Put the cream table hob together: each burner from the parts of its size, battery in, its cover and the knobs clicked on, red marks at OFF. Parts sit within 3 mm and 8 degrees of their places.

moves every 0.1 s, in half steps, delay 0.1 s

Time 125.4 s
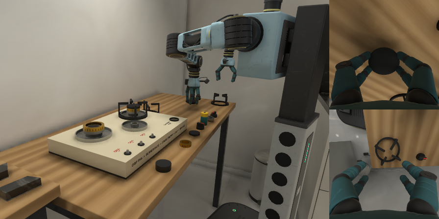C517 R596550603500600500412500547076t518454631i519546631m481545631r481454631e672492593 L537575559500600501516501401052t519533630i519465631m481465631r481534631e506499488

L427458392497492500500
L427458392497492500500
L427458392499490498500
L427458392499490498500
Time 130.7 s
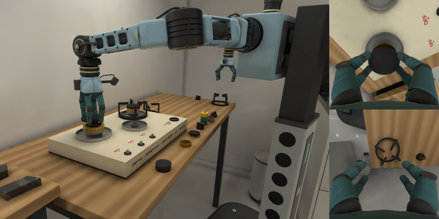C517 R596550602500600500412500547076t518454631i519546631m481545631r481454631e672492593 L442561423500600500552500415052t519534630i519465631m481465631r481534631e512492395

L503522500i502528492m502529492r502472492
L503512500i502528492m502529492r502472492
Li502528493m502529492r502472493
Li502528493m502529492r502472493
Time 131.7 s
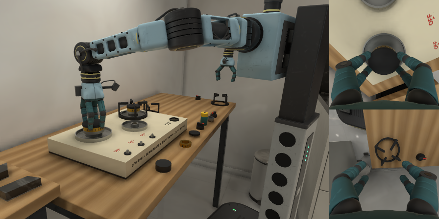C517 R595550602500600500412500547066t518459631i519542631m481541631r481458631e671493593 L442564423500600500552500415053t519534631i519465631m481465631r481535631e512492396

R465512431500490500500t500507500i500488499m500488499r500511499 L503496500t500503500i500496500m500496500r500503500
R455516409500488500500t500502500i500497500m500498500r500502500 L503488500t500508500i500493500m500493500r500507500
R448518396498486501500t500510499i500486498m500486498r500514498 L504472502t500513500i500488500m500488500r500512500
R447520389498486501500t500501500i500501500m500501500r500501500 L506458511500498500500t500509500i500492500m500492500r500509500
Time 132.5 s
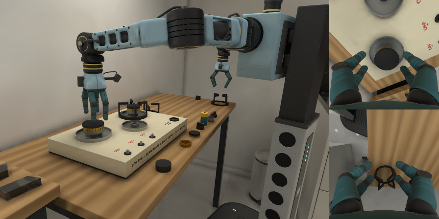C517 R579556570500600501406500533051t518467631i519533631m481533631r481467631e647499600 L445555430500600500555500416078t519547631i519453631m481453631r481547631e512491395

R455520383498486501500 L546482621500484500500
R458520383498486501500 L547484626500484500500
R459520382498484501500 L548488627502484499500
R459518382498484501500 L550492626502484499500
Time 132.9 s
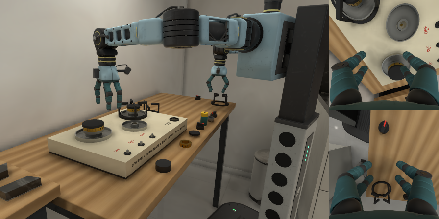C517 R571560550500600501403500525051t518467631i519534631m481534631r481467631e626504599 L452552450499600499562500422078t519547631i519453631m481453631r481547631e508491400

R461518381498486501500 L550496626502484499500
R464520381498486501500 L548498627503482500500
R465520380498486501500e390524436 L548498627503482500500e455496570
R468522383498486501500e399520432 L550498626503484500500
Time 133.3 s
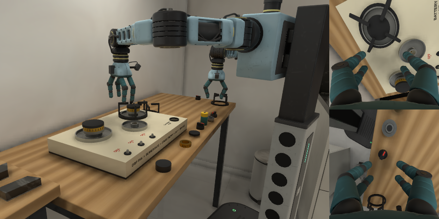C517 R564563530500600501401500516052t518467631i519534631m481534631r481467631e606509590 L460552472500600500570500429078t519547631i519453631m481453631r481547631e500491410

R472526395498486501500 L550498626502484499500
R479530415498488501500 L550498626500484500500
R487536444 L548498627500482500500
R494536469 L548500627501484502500
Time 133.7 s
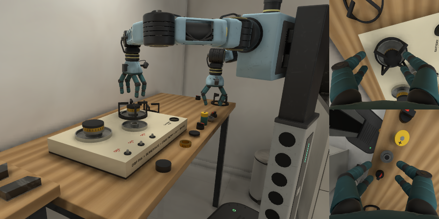C517 R559568512501600501400501509052t518467631i519534631m481534631r481467631e593513579 L468552494500600499577500436078t519547631i519453631m481453631r481547631e493491425

L548506627503484500500e478500606
R500510497 L547516623503484500500e486504607
L545528617503484500500e493508609
L540538601501486502500
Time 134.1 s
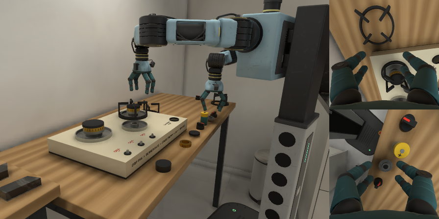C517 R558572510500600500400500508052t518467631i519534631m481534631r481467631e592514577 L475554516500600499583500444078t519547631i519453631m481453631r481547631e490492444

L529544574501490502500
L519538544
L509524518
L504510505
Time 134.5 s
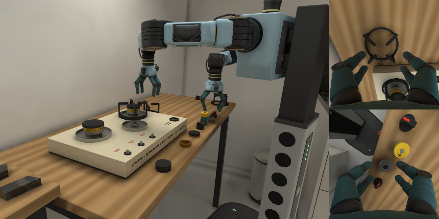C517 R558572510500600500400500508052t518467631i519534631m481534631r481467631e592514577 L480561529500600499586500449078t519547631i519453631m481453631r481547631e491494454

hold
hold
hold
R503500500
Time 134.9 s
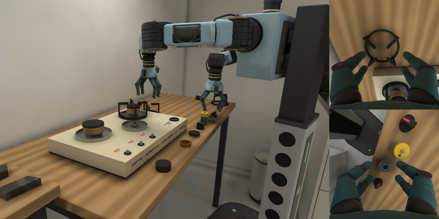C517 R558572510500600500400500508052t518467631i519534631m481534631r481467631e593514577 L480562529499600500586500449078t519547631i519453631m481453631r481547631e491495454

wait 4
R504500502
hold
hold
hold
L500512503500498500500t500496500i500503500m500503500r500497500
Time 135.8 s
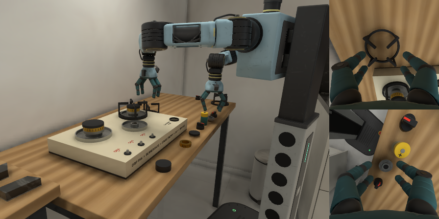C517 R558572510500600500400500508052t518467631i519534631m481534631r481467631e593514578 L480562529499600500586500449078t519547631i519453631m481453631r481547631e491495454

R503498500 L495526504t500494500i500505500m500504500r500495500
L492546506500496500500t500494500m500504500
L494558505i500504500m500505500r500495500
L497556502t500496500i500505500m500505500r500495500
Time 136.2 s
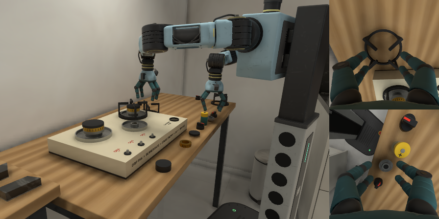C517 R558572510500600500400500508052t518467631i519534631m481534631r481467631e593514578 L478569530500600500587500451067t519541631i519458631m481457631r481543631e491498456

L501544502t500490500i500514499m500514499r500486499
L503526500t500501500i500501500m500501500r500499500
Li500497500r500503500
Li500494500
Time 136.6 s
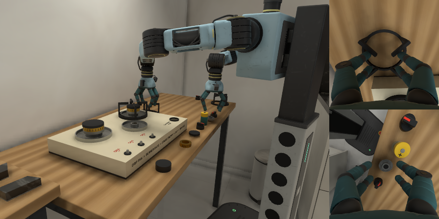C517 R558572510500600500400500508052t518467631i519534631m481534631r481467631e593514578 L478575530500600500587500451061t519539631i519462631m481462631r481537631e492501457

R503500500
Li500499500
L502498499
hold
hold
L502498499
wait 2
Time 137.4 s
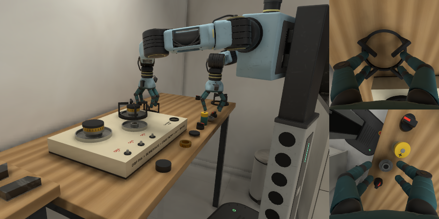C517 R558572510500600500400500508052t518467631i519534631m481534631r481467631e593514578 L478575530500600500587500451065t519541631i519460631m481460631r481540631e492501457

Lt500488500i500512500m500512500r500488500
hold
Lt500488500i500512500m500512500r500488500
Lt500498500i500505499m500504499r500495499
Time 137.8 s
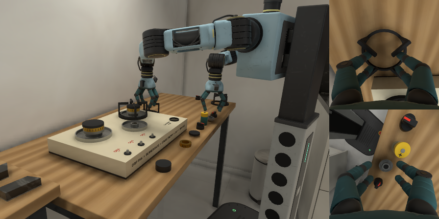C517 R558572510500600500400500508052t518467631i519534631m481534631r481467631e593514578 L478575530500600500587500451049t519532631i519467631m481468631r481533631e492501457

Lt500491498i500517496m500516496r500484496
Lt500483496i500528492m500527492r500473492
Lt500481495i500529491m500529491r500471491
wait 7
L503486498
L502468496
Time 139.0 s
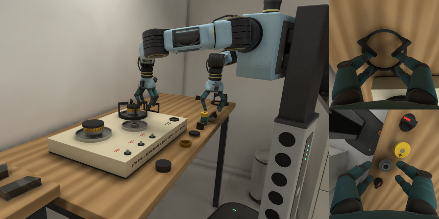C517 R558572510500600500400500508052t518467631i519534631m481534631r481467631e593514578 L478575530500600500587500451046t518531630i519468631m481469631r481531631e492501457

L500440490e495470486
L496412478
L491388466
L488378451
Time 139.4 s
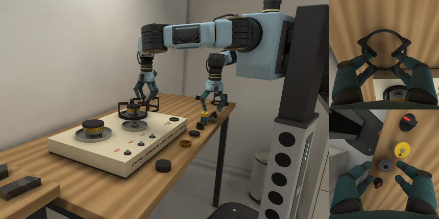C517 R558572510500600500400500508052t518467631i519534631m481534631r481467631e593514578 L477562527499600500587501451046t518531630i519468631m481469631r481531631e491495452

L483380442
L483390435499498498500
L478412423
L473440407e508480423
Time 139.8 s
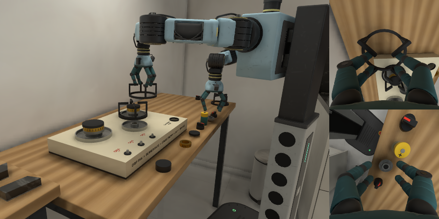C517 R558572510500600500400500508052t518467631i519534631m481534631r481467631e593514578 L473543516500600500587500451046t518531630i519468631m481469631r481531631e491489441

L467468392e514490411
L464486381e521498406
L462494375e526504406
L462496373500498500500e531506410
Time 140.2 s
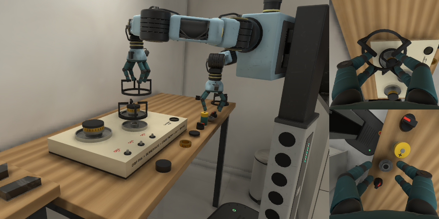C517 R558572510500600500400500508052t518467631i519534631m481534631r481467631e593514578 L467540496500600500587500451046t518531630i519468631m481469631r481531631e494488424

L462496373e537506413
L462498373
L460498374
L460496374
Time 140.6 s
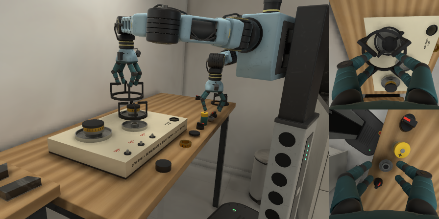C517 R558572510500600500400500508052t518467631i519534631m481534631r481467631e593514578 L460540474500600501588500452046t518531630i519468631m481469631r481531631e501489409

L460496374497498500500
L463498374
L463502374
L463504374
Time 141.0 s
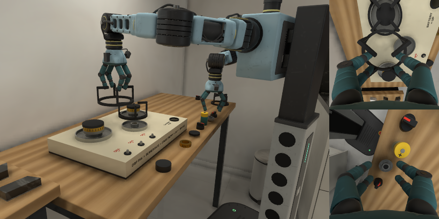C517 R558572510500600500400500508052t518467631i519534631m481534631r481467631e593514578 L452540452501600501588500453046t518531630i519468631m481469631r481531631e508490399

L462508375i499528491m499528491r499473491
L462512375498498501500i499528491m499528491r499473491
L467520389i499528491m499528491r499473491
L474532411i499528491m499528491r499473492
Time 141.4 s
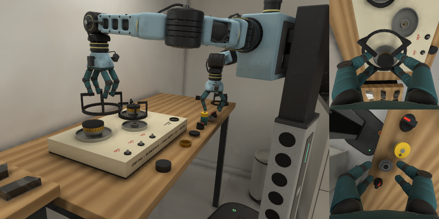C517 R558572510500600500400500508052t518467631i519534631m481534631r481467631e593514578 L445543431501600501588500453046t518531630i519468631m481469631r481531631e513491395

L483540439i499528491m499528491r499473492
L491546466i499528491m499528491r499473492
L497538487i498528491m498528491r498473492
Li498528491m498528491r498473492
